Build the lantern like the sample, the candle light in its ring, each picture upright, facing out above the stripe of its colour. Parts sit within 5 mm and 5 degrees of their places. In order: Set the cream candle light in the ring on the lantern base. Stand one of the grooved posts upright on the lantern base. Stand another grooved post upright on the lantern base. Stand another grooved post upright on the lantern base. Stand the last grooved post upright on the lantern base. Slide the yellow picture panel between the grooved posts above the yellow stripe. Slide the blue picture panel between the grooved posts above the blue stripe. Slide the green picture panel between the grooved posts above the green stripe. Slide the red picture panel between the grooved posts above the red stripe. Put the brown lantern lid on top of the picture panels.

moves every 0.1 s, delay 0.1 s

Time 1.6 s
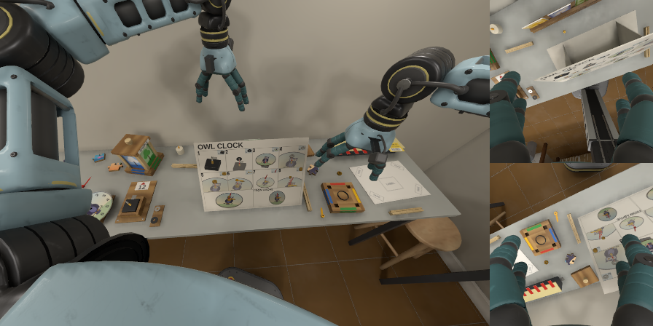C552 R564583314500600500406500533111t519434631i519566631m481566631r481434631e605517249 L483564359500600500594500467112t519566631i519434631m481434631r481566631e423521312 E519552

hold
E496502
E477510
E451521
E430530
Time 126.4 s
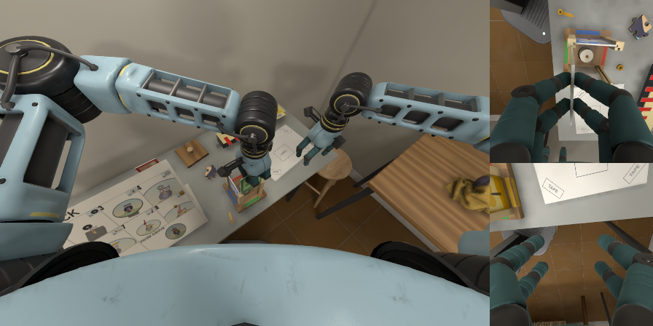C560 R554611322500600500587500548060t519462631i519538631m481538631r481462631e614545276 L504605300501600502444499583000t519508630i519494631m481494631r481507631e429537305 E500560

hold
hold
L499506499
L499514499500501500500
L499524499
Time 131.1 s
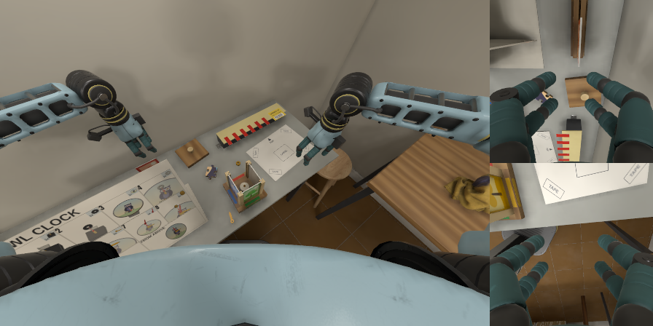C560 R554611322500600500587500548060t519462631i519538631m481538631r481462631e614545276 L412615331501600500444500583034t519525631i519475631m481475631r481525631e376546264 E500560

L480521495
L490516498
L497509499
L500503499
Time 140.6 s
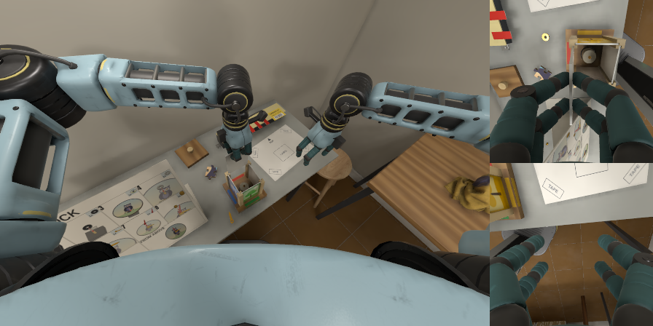C560 R554611322500600500587500548060t519462631i519538631m481538631r481462631e614544276 L493605320498600503551504414000t519506631i519493631m481493631r481507630e420539303 E500560

hold
L499506498
L499513499
L499524499
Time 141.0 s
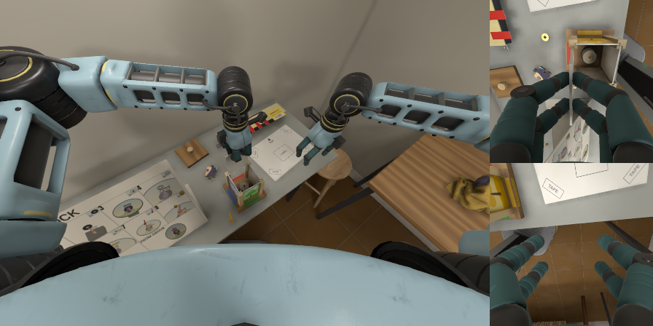C560 R554611322500600500587500548060t519462631i519538631m481538631r481462631e614544276 L493606320498600503551504414000t519506631i519493631m481493631r481507630e420539303 E500560

L499531499
L499536498
L499537499
L499537499
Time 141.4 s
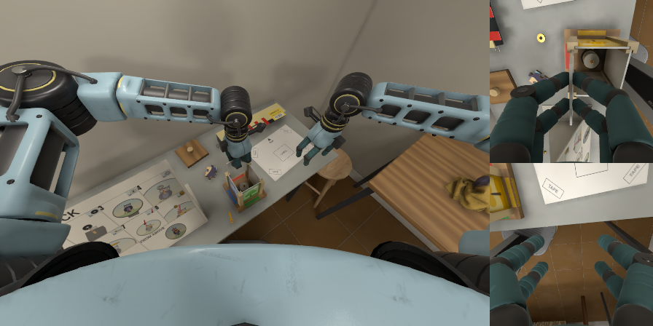C560 R554611322500600500587500548060t519462631i519538631m481538631r481462631e614544276 L493617320498600503551503414000t519506631i519493631m481493631r481507630e421544304 E500560

L499536499
L499531499
L499525499
L499517498
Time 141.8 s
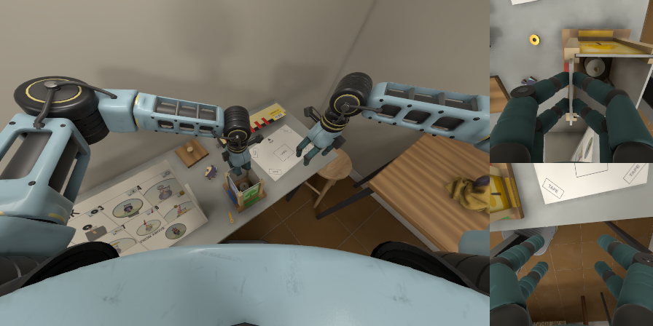C560 R554611322500600500587500548060t519462631i519538631m481538631r481462631e614544276 L493629320498600503551503414000t519506631i519493631m481493631r481507630e422550304 E500560

L499511498i500524485r500481489
hold
hold
hold
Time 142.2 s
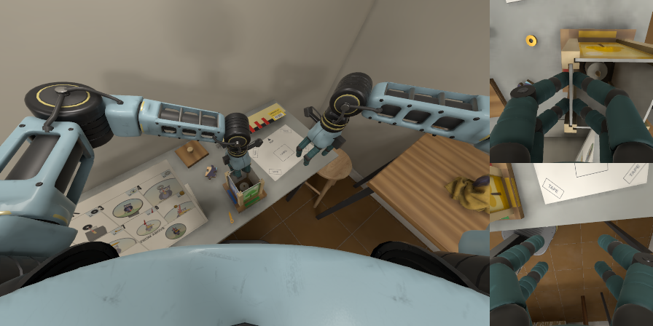C560 R554611322500600500587500548060t519462631i519538631m481538631r481462631e614544276 L493633319498600503551504414000t519506631i519493631m481494631r481507630e423553304 E500560

Lt500492497i500513494m500512495r500490496
L499498500t500499500i500499500m500499500r500499500
L499496499t500502500i500498500m500498500r500502500
L499492499t500504500i500496500m500496500r500504500
L500484499t500511499i500491499m500490499r500511499e498490500
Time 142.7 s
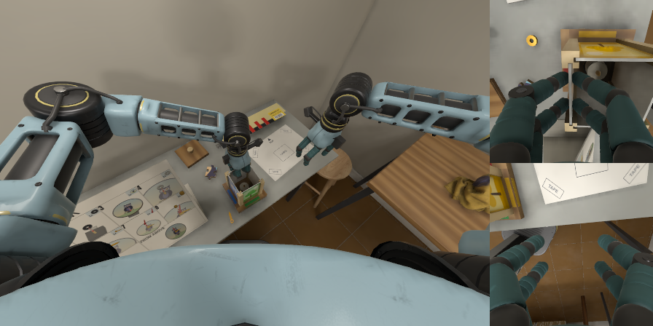C560 R554611322500600500587500548060t519462631i519538631m481538631r481462631e614544276 L493633320498600503551504414002t519508632i519490632m481491632r481509631e423553304 E500560

L499476499t500519499i500482499m500482499r500519500e497485500
L497468500t500515500i500486500m500485500r500514501
L494464502t500508500m500491500r500508500
L486469508500499500500
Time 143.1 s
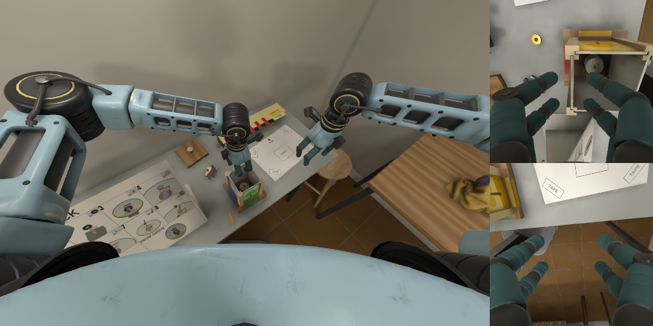C560 R554611322500600500587500548060t519462631i519538631m481538631r481462631e614544276 L492624320498600503551504414034t519525631i519476631m481476631r481524631e422548304 E500560

L477480514500498500500r500501500
L465497522499497500500
L456511528499496500500
L451521531499495500500
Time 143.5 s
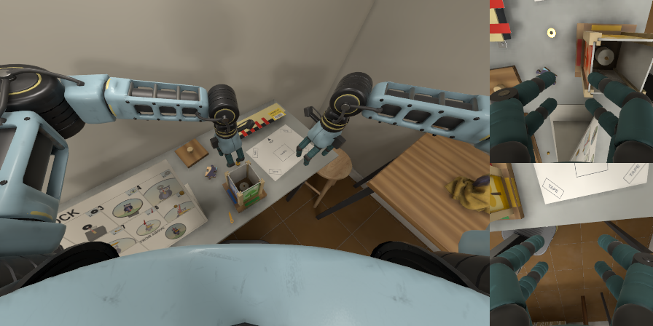C560 R554611322500600500587500548060t519462631i519538631m481538631r481462631e614544276 L484618326498600503553503415036t519526631i519474631m481474631r481526631e415545302 E500560

L449524532500495499500
L448525532500495500500
L448525532500495500500
L449525532500495500500
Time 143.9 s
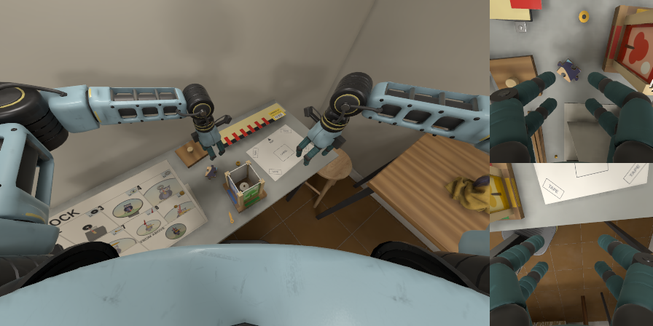C560 R554611322500600500587500548060t519462631i519538631m481538631r481462631e614544275 L467627337499600501558502419036t519526631i519474631m481474631r481526631e406548298 E500560

L449525532500495500500
L449525533500495500500
L450525532500495500500
L454522529500496500500
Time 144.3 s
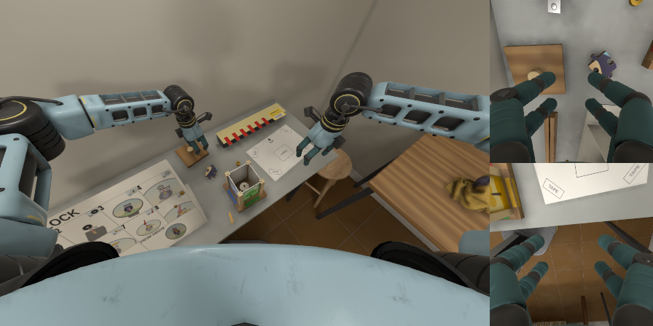C560 R554611322500600500587500548060t519462631i519538631m481538631r481462631e614544276 L449636349499600500563500423036t519526631i519474631m481474631r481526631e402553295 E500560

L460519525501497500500
L471514518501498500500
L482509511501498500500
L492504505
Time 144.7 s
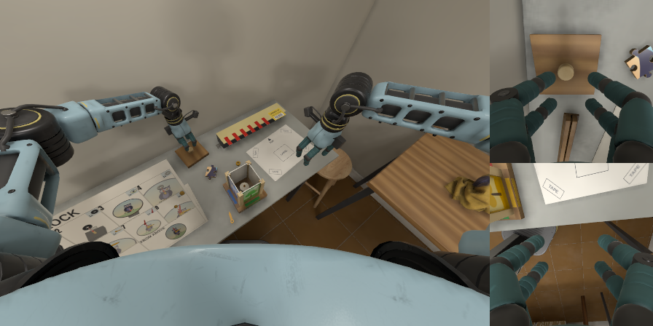C560 R554611322500600500587500548060t519462631i519538631m481538631r481462631e614544275 L436642358500600499566500425036t519526631i519474631m481474631r481526631e403558295 E500560

hold
L500499500
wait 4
L501499499
hold
hold
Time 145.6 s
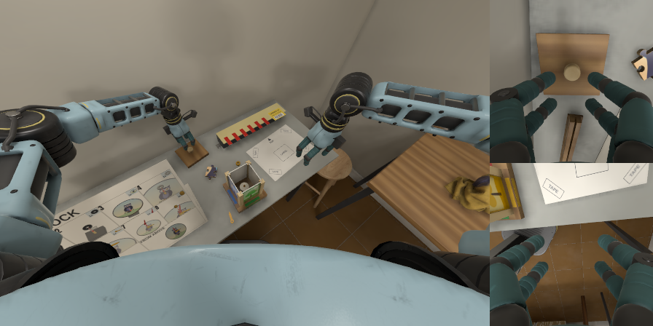C560 R554611322500600500587500548060t519462631i519538631m481538631r481462631e614544275 L435643359500600500567500426036t519526631i519474631m481474631r481526631e403558295 E500560

hold
L501505499t500495500i500505500m500506500r500495500
L501512499
L501521499t500495500i500505500r500495500
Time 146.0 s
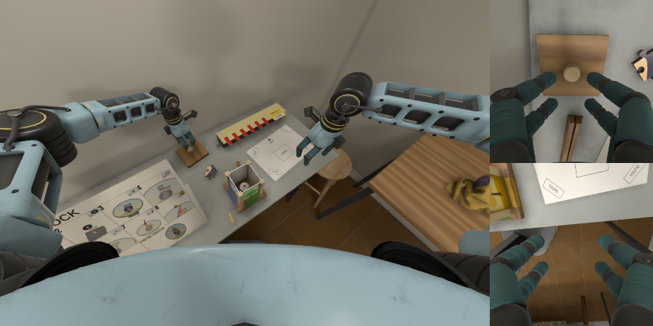C560 R554611322500600500587500548060t519462631i519538631m481538631r481462631e614544276 L435644359500600500567500426031t519524631i519476631m481476631r481524631e404559295 E500560

L501527499t500495500i500505500m500506500r500495500
L501529499t500495500i500505500m500505500r500495500
L501527499t500495500i500505500m500506500r500495500
L500520499t500495500i500505500m500506500r500495500
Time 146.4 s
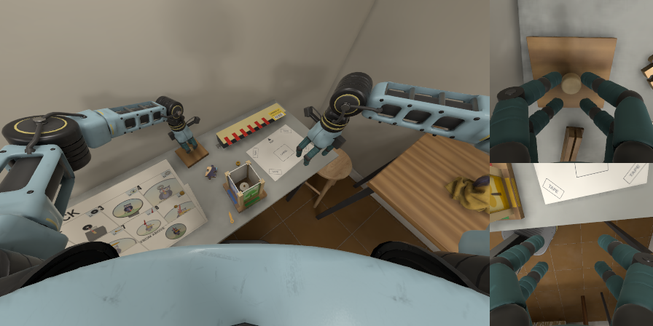C560 R554611322500600500587500548060t519462631i519538631m481538631r481462631e614544275 L435653359500600500567500426019t519517631i519482631m481483631r481518631e407563296 E500560

L500513499t500495500i500505500m500506500r500495500
L500507499t500495500i500505500m500506500r500495500
Lt500495500i500505500m500506500r500495500
Lt500495500i500505500m500506500r500495500
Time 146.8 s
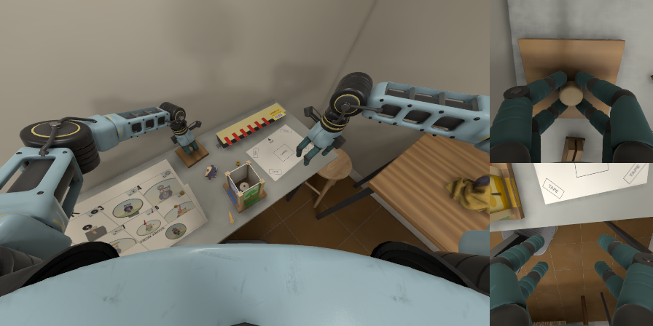C560 R554611322500600500587500548060t519462631i519538631m481538631r481462631e614544275 L436658359500600500567500426007t519511631i519488631m481489631r481512631e409567296 E500560

L499499498t500495500i500505500m500506500r500495500
Lt500495500i500505500r500495500
Lt500497498i500504498m500506497r500496498
Lt500491496i500514494m500515493r500487494
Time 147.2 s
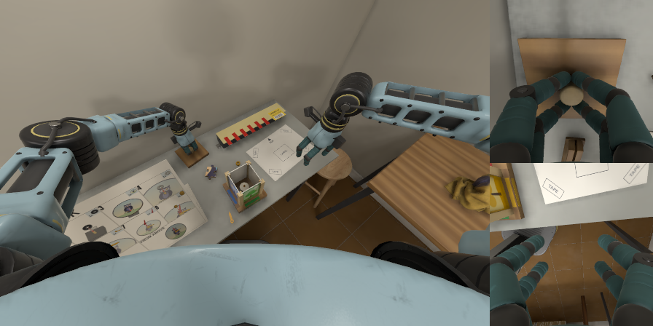C560 R554611322500600500587500548060t519462631i519538631m481538631r481462631e614544275 L435658359500600500567500425000t519507632i519492632m481493632r481508632e409567296 E500560

L500499499t500485493i500521489m500523488r500479489
L500496499t500484492i500523487m500524486r500477487e502496502
L500493499
L501485498
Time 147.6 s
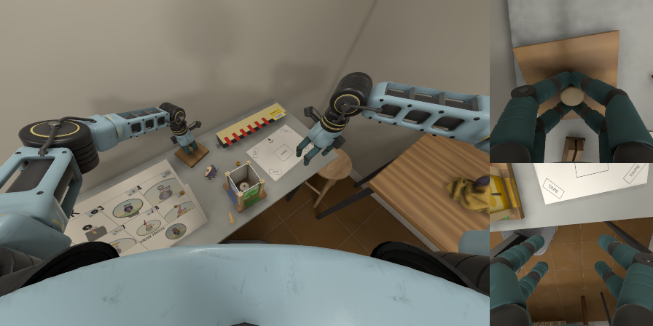C560 R554611322500600500587500548060t519462631i519538631m481538631r481462631e614544275 L435658359500600500567500425000t520505630i519494631m481496631r481506631e409566296 E500560

L503477497t499486493
L507469493
L513463489500501500500
L522460482499502500500
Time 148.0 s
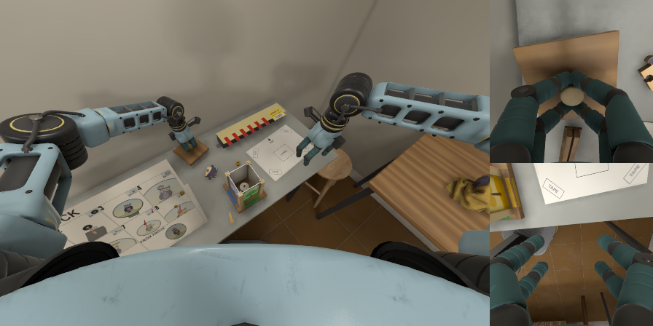C560 R554611322500600500587500548060t519462631i519538631m481538631r481462631e614544275 L437650358500600500567501425000t519505630i519494631m481496631r481506631e406562296 E500560

L530460477499503500500
L536461472499503500500
L539462469499504500500
L540463468499504500500
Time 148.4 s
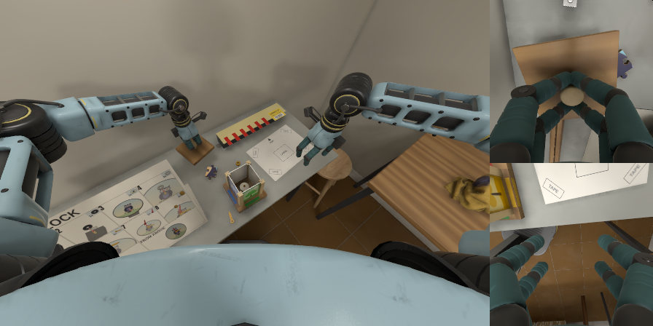C560 R554611322500600500587500548060t519462631i519538631m481538631r481462631e614544275 L447636350499600500564501423000t519504630i519494631m481496631r481506631e402555295 E500560

L541463468499504500500
Re499499501 L541465468499503500500e508482506
L542466467499503500500
L544471466499504500500
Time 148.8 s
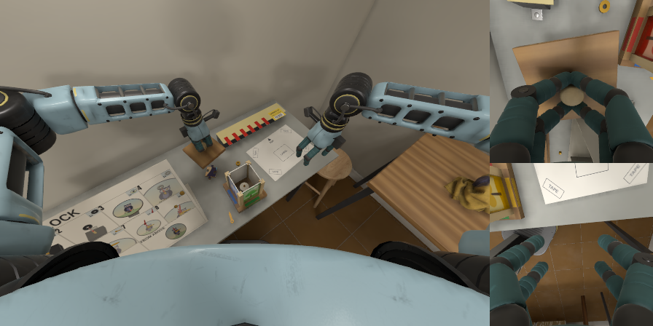C560 R554611322500600500587500548060t519462631i519538631m481538631r481462631e614544276 L461624339499600500561501421000t519504630i519494631m481496631r481506631e402548295 E500560

L545475465499504500500
L547480464499504500500
L548483463499503500500
L548485462499504500500
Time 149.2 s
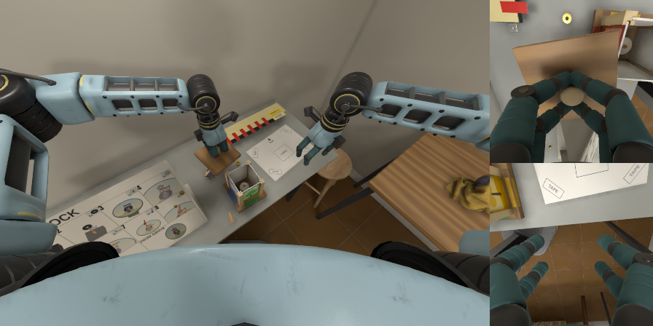C560 R554611322500600500587500548060t519462631i519538631m481538631r481462631e614544276 L477615327499600500557501418000t519504630i519494631m481496631r481506631e407543298 E500560

L547487463499504500500
L542493466
L536501471499502500500
L526510478499502500500
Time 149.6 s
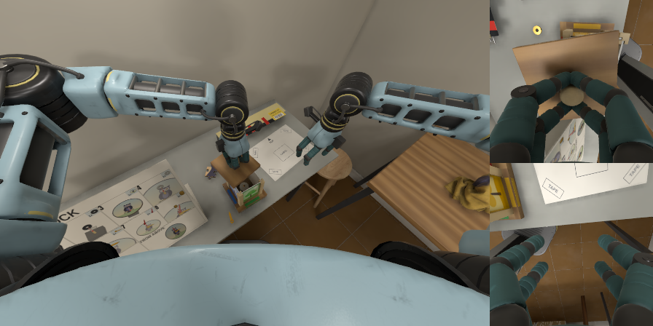C560 R554611322500600500587500548060t519462631i519538631m481538631r481462631e614544276 L493612315498600499554500416000t519504630i519494631m481496631r481506631e418542303 E500560

L517515485
L508516492
L502513496
L499508499
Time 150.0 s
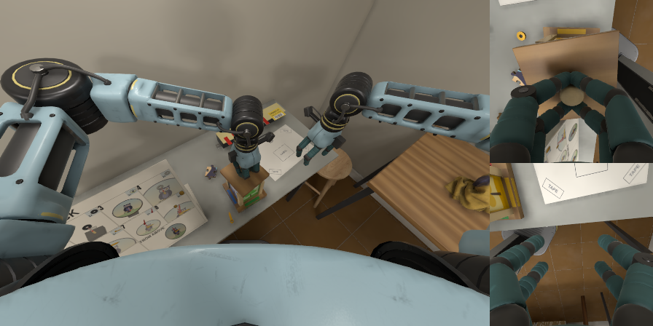C560 R554611322500600500587500548060t519462631i519538631m481538631r481462631e614544276 L499617310497600498552500415000t519504630i519494631m481496631r481506631e426544305 E500560

L499503499
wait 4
L498500499
hold
hold
hold
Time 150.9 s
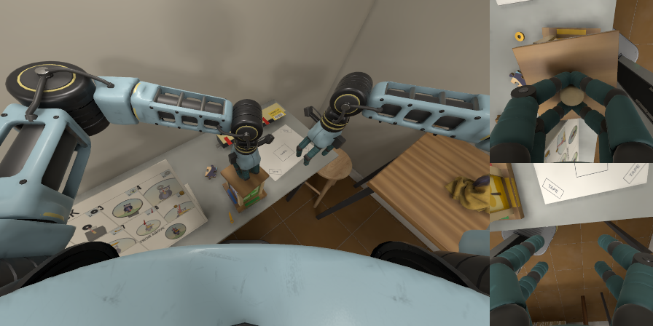C560 R554611322500600500587500548060t519462631i519538631m481538631r481462631e614544276 L499618310498600498552500415000t519504630i519494631m481496631r481506631e426545305 E500560

L498500499501503499500
L498501499501505499500
L498503499501509499500
L498504499501511499500
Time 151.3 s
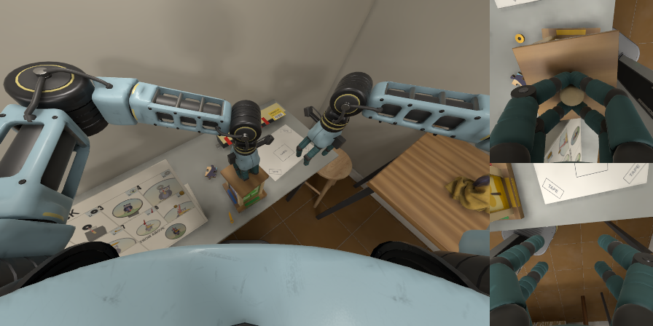C560 R554611322500600500587500548060t519462631i519538631m481538631r481462631e614544276 L499619310499600499549500413000t519504630i519494631m481496631r481506631e425545305 E500560

L498504499501511499500
L498503498501508499500e499499500
Re501504500 L498501498501505499500
hold
